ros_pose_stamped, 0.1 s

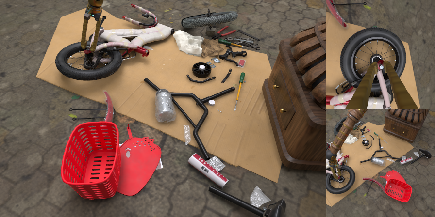R 1220 -338 179, 30 1 -95, 95 -3 30, 24. Camera 759 865 1033, 3 -67 -74, -100 -6 1
pose: {position: {x: 1.2204, y: -0.3382, z: 0.1793}, orientation: {x: 0.707, y: 0.690, z: 0.113, w: 0.102}}
gripper: {position: 0.0237}

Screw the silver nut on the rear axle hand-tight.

pose: {position: {x: 1.2206, y: -0.3410, z: 0.1770}, orientation: {x: 0.566, y: 0.810, z: 0.092, w: 0.122}}
gripper: {position: 0.0234}
